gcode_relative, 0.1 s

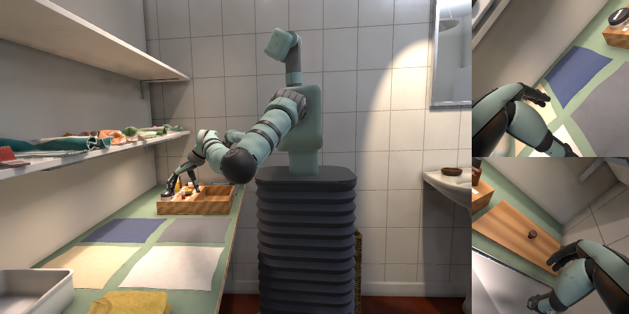R 467 -498 150, 0 0 -100, 98 -20 0, 52, tips 13 7 105, 18 72 105, 3 72 105. L 398 231 183, 0 0 -100, -100 -10 0, 81, tips 13 10 103, 18 -89 104, 3 -90 105. Base. Camera 14 1196 438, 19 -97 -14, -98 -19 -4

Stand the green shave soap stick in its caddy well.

T1 G91 G1 X-10.0 Y-14.8 Z-1.6 A-0.1 B0.1 C-0.3 S55.4
T1 M100 (thumb) 0.0 -1.4 0.0
